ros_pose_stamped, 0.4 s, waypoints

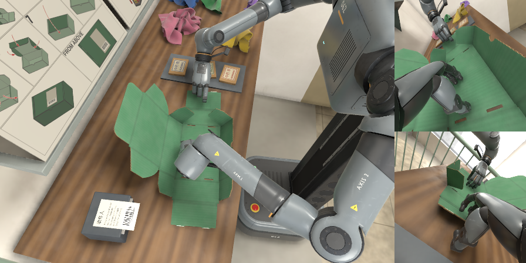R 468 -134 24, 2 11 -99, 5 99 11, 31, tips 17 14 110, 27 79 111, 6 44 75, -13 41 67. L 468 169 19, 1 0 -100, -18 98 0, 60, tips 17 -9 124, 27 -85 125, 6 -85 125, -16 -87 121. Base. Camera 425 581 808, 5 -56 -83, -99 -11 2
right_pose: {position: {x: 0.4677, y: -0.1340, z: 0.0236}, orientation: {x: 0.024, y: 0.998, z: 0.057, w: 0.008}}
right_gripper: {position: 0.0311}
right_thumb: {thumb_x: 0.0173, thumb_y: 0.0139, thumb_z: 0.1095}
right_index: {index_x: 0.0269, index_y: 0.0791, index_z: 0.1113}
right_middle: {middle_x: 0.0056, middle_y: 0.0437, middle_z: 0.0747}
right_ring: {ring_x: -0.0131, ring_y: 0.0405, ring_z: 0.0666}
left_pose: {position: {x: 0.4681, y: 0.1695, z: 0.0188}, orientation: {x: -0.090, y: 0.996, z: -0.002, w: 0.004}}
left_gripper: {position: 0.0596}
left_thumb: {thumb_x: 0.0166, thumb_y: -0.0088, thumb_z: 0.1235}
left_index: {index_x: 0.0271, index_y: -0.0854, index_z: 0.1250}
left_middle: {middle_x: 0.0056, middle_y: -0.0846, middle_z: 0.1245}
left_ring: {ring_x: -0.0161, ring_y: -0.0866, ring_z: 0.1210}
base: {forward: 0.0000, left: 0.0000, turn_left: 0.000}

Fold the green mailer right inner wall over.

right_pose: {position: {x: 0.4685, y: -0.1027, z: 0.0174}, orientation: {x: 0.029, y: 0.998, z: 0.056, w: 0.009}}
right_gripper: {position: 0.0235}
right_thumb: {thumb_x: 0.0174, thumb_y: 0.0198, thumb_z: 0.1083}
right_index: {index_x: 0.0267, index_y: 0.0730, index_z: 0.1092}
right_middle: {middle_x: 0.0056, middle_y: 0.0437, middle_z: 0.0730}
right_ring: {ring_x: -0.0131, ring_y: 0.0403, ring_z: 0.0642}
left_pose: {position: {x: 0.4659, y: 0.1733, z: 0.0027}, orientation: {x: -0.097, y: 0.995, z: 0.006, w: -0.002}}
left_gripper: {position: 0.0608}
left_thumb: {thumb_x: 0.0184, thumb_y: -0.0103, thumb_z: 0.1238}
left_index: {index_x: 0.0273, index_y: -0.0857, index_z: 0.1249}
left_middle: {middle_x: 0.0056, middle_y: -0.0876, middle_z: 0.1255}
left_ring: {ring_x: -0.0166, ring_y: -0.0864, ring_z: 0.1210}
